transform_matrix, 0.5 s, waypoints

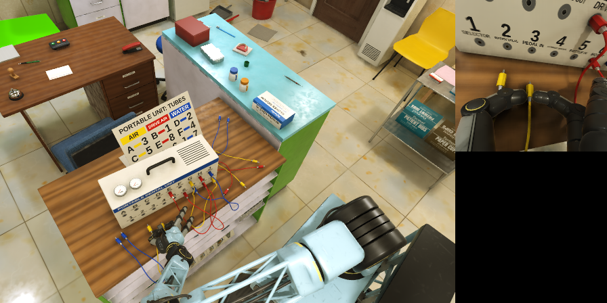R 624 207 10, 75 -27 -60, -23 -96 16, 8, tips 0 -19 156, 30 118 163, 0 12 159, -30 123 158. Base. Camera 147 449 1303, 36 -47 -80, -70 -71 9
matrix: 0.618 -0.226 0.753 0.624 -0.017 -0.961 -0.274 0.207 0.786 0.157 -0.598 0.010; gripper: 0.008; thumb: 0.000 -0.019 0.156; index: 0.030 0.118 0.163; middle: 0.000 0.012 0.159; ring: -0.030 0.123 0.158
base: 0.000 0.000 0.000

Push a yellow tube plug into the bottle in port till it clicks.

matrix: 0.617 -0.222 0.755 0.624 -0.007 -0.961 -0.277 0.205 0.787 0.166 -0.595 0.007; gripper: 0.000; thumb: 0.000 -0.004 0.149; index: 0.030 0.102 0.173; middle: 0.000 -0.010 0.145; ring: -0.030 0.113 0.166
